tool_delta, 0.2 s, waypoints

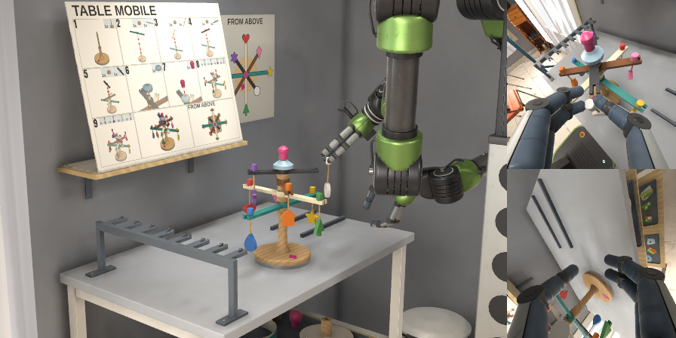R 320 535 1805, -57 72 40, 39 67 -64, 37, tips 0 -28 145, 12 27 147, -12 26 147. L 193 367 1768, -73 64 -24, -3 32 95, 11, tips 0 11 145, 12 -19 147, -12 -14 145. Base. Camera 1405, 0 22 98, 100 0 0

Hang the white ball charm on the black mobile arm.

R500500500500500500499t500500500i500501500m500500500 L502500504502499500489t500493497i500500500m500510496 B500500500
